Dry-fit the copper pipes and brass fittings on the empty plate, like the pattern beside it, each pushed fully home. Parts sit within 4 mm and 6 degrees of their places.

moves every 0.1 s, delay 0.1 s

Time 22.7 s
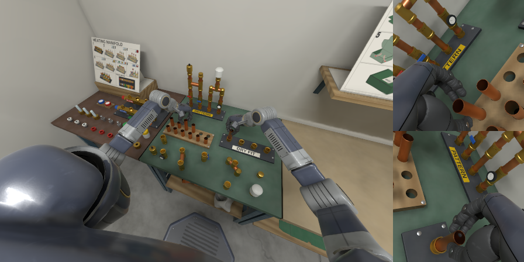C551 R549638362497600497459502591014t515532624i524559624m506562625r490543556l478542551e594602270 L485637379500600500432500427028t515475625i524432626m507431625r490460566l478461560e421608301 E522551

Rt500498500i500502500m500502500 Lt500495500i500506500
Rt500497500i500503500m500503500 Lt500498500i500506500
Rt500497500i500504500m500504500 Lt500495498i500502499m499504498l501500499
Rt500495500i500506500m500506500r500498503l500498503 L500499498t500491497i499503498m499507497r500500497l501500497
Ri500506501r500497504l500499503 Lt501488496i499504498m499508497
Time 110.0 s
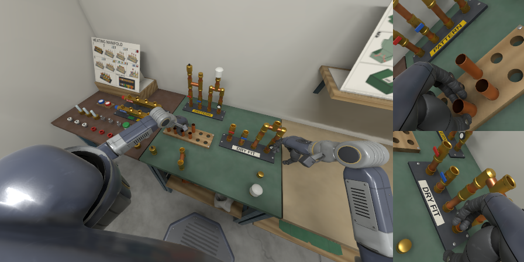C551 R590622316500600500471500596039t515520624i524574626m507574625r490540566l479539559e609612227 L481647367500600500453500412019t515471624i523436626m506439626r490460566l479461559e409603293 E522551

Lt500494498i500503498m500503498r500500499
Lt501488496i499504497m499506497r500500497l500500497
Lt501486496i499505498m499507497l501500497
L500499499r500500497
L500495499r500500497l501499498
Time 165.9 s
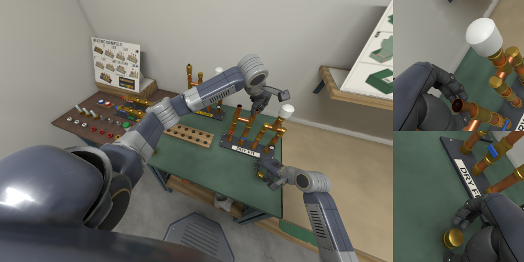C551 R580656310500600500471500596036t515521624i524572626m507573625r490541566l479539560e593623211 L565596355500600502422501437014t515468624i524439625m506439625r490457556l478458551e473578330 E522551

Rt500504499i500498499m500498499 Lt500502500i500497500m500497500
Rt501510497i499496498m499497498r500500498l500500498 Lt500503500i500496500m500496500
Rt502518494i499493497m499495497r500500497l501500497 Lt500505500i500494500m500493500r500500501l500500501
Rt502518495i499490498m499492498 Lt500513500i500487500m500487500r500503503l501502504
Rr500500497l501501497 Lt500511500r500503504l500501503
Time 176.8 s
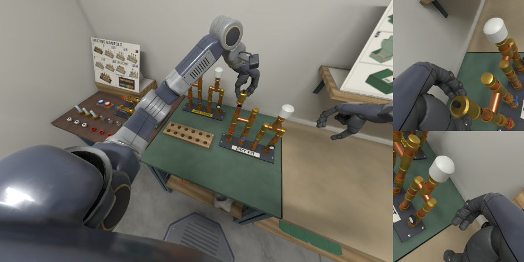C551 R613585320500600500484500599038t515521624i524574625m507574626r490540566l478540560e625585237 L549578361500600500409500459026t515474624i524433626m506432625r490457556l478458551e466572332 E522551

hold
hold
Lt503482495i498510497
hold
hold
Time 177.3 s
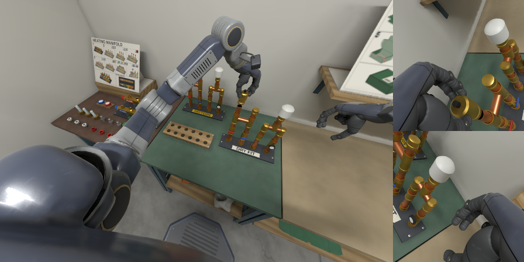C551 R613585320500600500484500599038t515521624i524574625m507574626r490540566l478540560e625585237 L549578361500600500409500459026t516474624i524432625m506433625r490457556l478458551e466572332 E522551

R498499499 L497499499
hold
hold
L498499499
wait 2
L499500499
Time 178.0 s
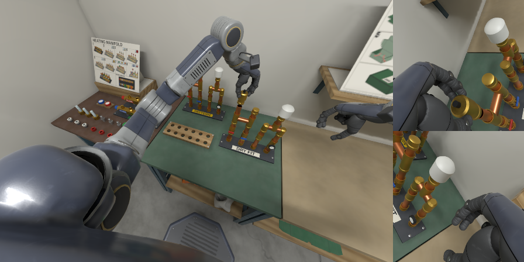C551 R613585320500600500484500599038t515521624i524574625m507574626r490540566l478540560e625585237 L548578361500600500409500459026t516474624i524432625m506433625r490457556l478458551e465573332 E522551

L498502499
L498503499499500499500
L498503500
L498504499
L498504499499500499500t501482495m499508498
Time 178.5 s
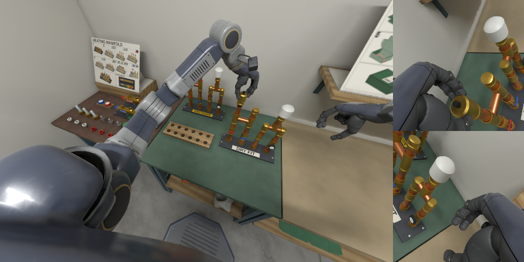C551 R613585320500600500484500599038t515521624i524574625m507574626r490540566l478540560e625585237 L548580362501600499409500459026t516474624i524432625m506433625r490457556l478458551e465574332 E522551

L499504499
L499504499
L499504499
L498504499
L498505499
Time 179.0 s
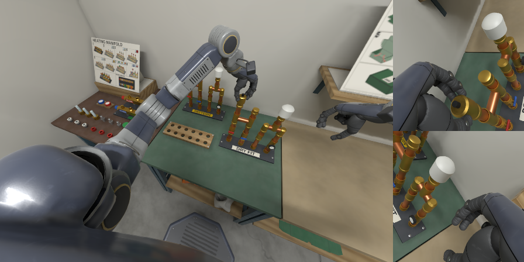C551 R613585320500600500484500599038t515521624i524574625m507574626r490540566l478540560e625585237 L548583361501600498409501459026t516474624i523432625m505433625r490457556l478458551e464577331 E522551

L499505499
L499504499
L499505499
L498505499t500482495
L498504499e497501500
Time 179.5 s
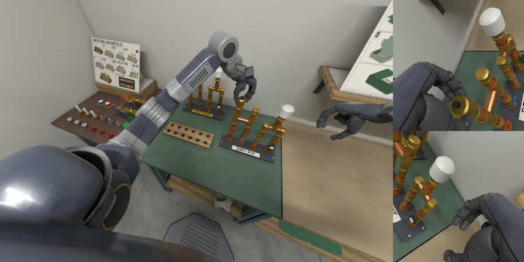C551 R613585320500600500484500599038t515521624i524574625m507574626r490540566l478540560e625585237 L548586361502600498409501459026t516474624i523432625m505433625r490457556l478458551e464579331 E522551

L499503499
hold
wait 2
Lt501487497i499507498m500506498
L498499500t500496499i500502499m500502499
Lt500501500i500499500m500499500
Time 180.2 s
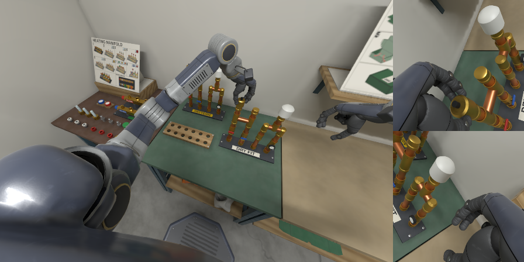C551 R613585320500600500484500599038t515521624i524574625m507574626r490540566l478540560e625585237 L548587361502600498409501459026t515474624i523433625m505433625r490457556l478458551e463579331 E522551

L499498499t500502500i500498500m500498500
L499495499t500503500i500497500m500497500
L499492499t500504500i500495500m500495500
L499486499t500506500i500494500m500494500r500501502l500501501
L498481499r500502506l501502505
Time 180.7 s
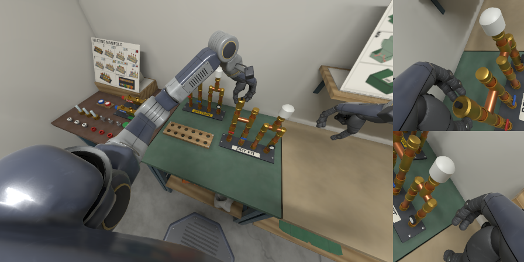C551 R613585320500600500484500599038t515521624i524574625m507574626r490540566l478540560e625585237 L548585361502600498409501459034t515478624i524429625m505429625r490457556l478458551e463578331 E522551

L495480500m501497500r500502504l500502504
L491482500r500502507l501501506
L482487501
L473493503r500500505l501500504
R498499500 L461497505r500500502l500500502e474504500
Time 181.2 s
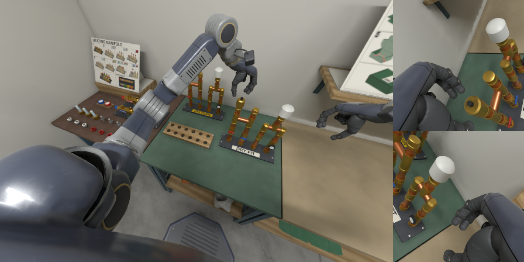C551 R613585320500600500484500599038t515521624i524574625m507574626r490540566l478540560e625585237 L543576362502600498409501459043t514482624i524424625m506424625r490460564l479461558e460573332 E522551

L452499506501500501500e467507498
L446500507e465508496
L443501507
L442505507
L443508507
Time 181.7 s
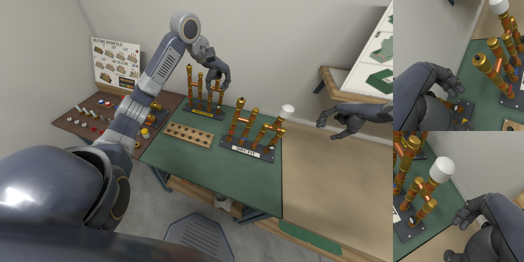C551 R613585320500600500484500599038t515521624i524574625m507574626r490540566l478540560e625585237 L518575365501600500409501459043t515482624i524424625m506424625r490460566l478461559e445577330 E522551

L445512507500500501500
L448514507
L456514505e476511486
L465512503e480508488
L476508502
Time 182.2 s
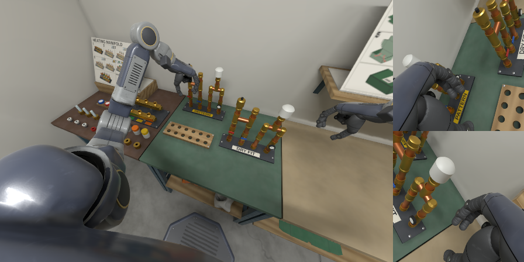C551 R613585320500600500484500599038t515521624i524574625m507574626r490540566l478540560e625585237 L489582369501600500409500459043t515482624i524424625m506424625r490460566l478461559e428586322 E522551

L486504501
L494502500
hold
hold
hold
hold
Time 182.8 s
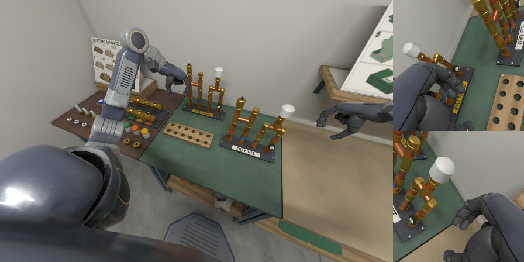C551 R613585320500600500484500599038t515521624i524574625m507574626r490540566l478540560e625585238 L482585370500600500409500459043t515482624i524424625m506424625r490460566l478461559e425588319 E522551

hold
L501499499
hold
hold
hold
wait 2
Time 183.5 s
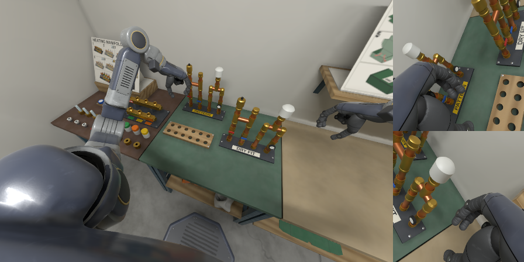C551 R613585320500600500484500599038t515521624i524574625m507574626r490540566l478540560e625585238 L482585370500600500409500459043t515482624i524424625m506424625r490460566l478461559e425588319 E522551

hold
hold
hold
hold
hold
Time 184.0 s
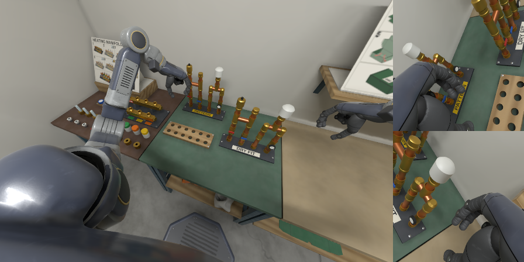C551 R613585320500600500484500599038t515521624i524574625m507574626r490540566l478540560e625585238 L482585370500600500409500459043t515482624i524424625m506424625r490460566l478461559e425588319 E522551

done
